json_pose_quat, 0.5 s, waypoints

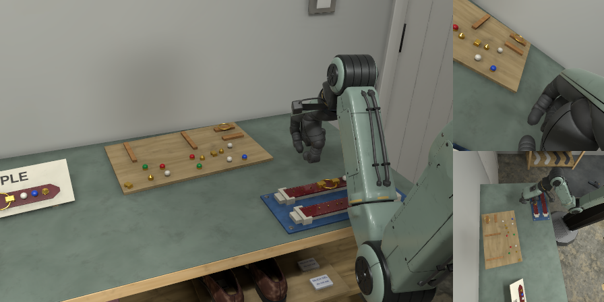R 538 -250 914, -1 0 -100, 90 -43 -1, 8, tips 22 37 128, 24 76 130, 8 52 89, -13 48 80. Base. Camera -10 431 1393, 68 -56 -48, -64 -77 -1
{"arm": {"position": [0.538, -0.250, 0.914], "rotation": [0.003, -0.846, -0.533, 0.001], "gripper": 0.008, "thumb": [0.022, 0.037, 0.128], "index": [0.024, 0.076, 0.130], "middle": [0.008, 0.052, 0.089], "ring": [-0.013, 0.048, 0.080]}, "base": [0.000, 0.000, 0.000]}

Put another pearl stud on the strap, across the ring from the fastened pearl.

{"arm": {"position": [0.690, -0.181, 0.888], "rotation": [0.001, -0.881, -0.473, -0.001], "thumb": [0.022, 0.036, 0.128], "index": [0.023, 0.076, 0.131], "ring": [-0.013, 0.048, 0.079]}}
